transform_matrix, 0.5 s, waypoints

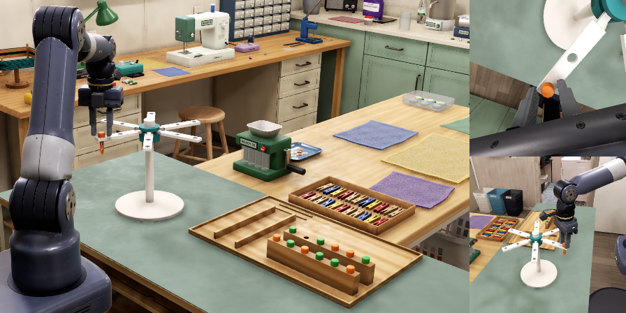R 440 290 256, -1 0 -100, 64 -77 -1, 30. Base. Camera -689 -1161 869, 71 61 -35, 66 -75 4
matrix: 0.770 0.638 -0.012 0.440 0.638 -0.770 -0.002 0.290 -0.011 -0.007 -1.000 0.256; gripper: 0.030
base: 0.000 0.000 0.000

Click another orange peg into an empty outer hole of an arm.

matrix: 0.769 0.639 -0.006 0.445 0.639 -0.769 0.005 0.254 -0.001 -0.007 -1.000 0.286
